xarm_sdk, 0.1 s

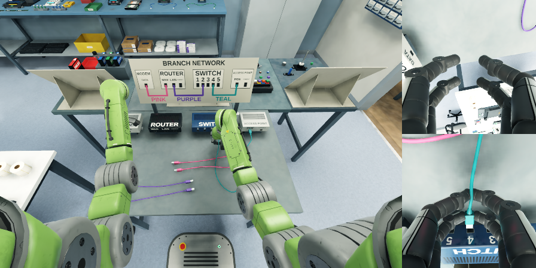R 602 -99 46, 26 0 -97, 0 100 0, 0, tips 18 -2 146, 18 7 147, -18 12 146, -18 -11 145. L 536 377 162, -14 29 -95, -98 9 17, 25, tips 18 21 146, 18 -20 147, -18 -20 147, -18 20 146. Base. Head 0 54. Camera 108 1 785, 59 0 -81, 0 -100 0
right.set_servo_cartesian([601.9, -98.8, 46.3, 179.9, 14.9, -179.8])
right.set_gripper_position(0)
right.move_thumb(18.4, -1.8, 146.3)
right.move_index(18.4, 7.3, 146.5)
right.move_middle(-18.4, 12.3, 146.1)
right.move_ring(-18.4, -11.5, 145.4)
left.set_servo_cartesian([536.5, 377.1, 162.4, 169.5, 15.8, -98.0])
left.set_gripper_position(167)
left.move_thumb(18.4, 20.5, 146.1)
left.move_index(18.4, -20.3, 146.6)
left.move_middle(-18.4, -20.4, 146.5)
left.move_ring(-18.4, 20.0, 146.3)
base.move(0.0, 0.0, 0.0)
head.move(-0.1, 54.0)

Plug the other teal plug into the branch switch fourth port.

right.set_servo_cartesian([607.8, -99.3, 47.0, 178.3, 12.6, -178.7])
right.move_thumb(18.4, 27.0, 126.9)
right.move_index(18.4, -33.0, 116.8)
right.move_middle(-18.4, -26.7, 120.5)
right.move_ring(-18.4, 25.9, 121.2)
left.set_servo_cartesian([536.7, 377.5, 162.3, 169.5, 15.8, -98.0])
left.set_gripper_position(165)
left.move_index(18.4, -20.0, 145.9)
left.move_middle(-18.4, -20.1, 146.5)
left.move_ring(-18.4, 20.1, 146.2)
base.move(-0.1, 0.0, 0.0)
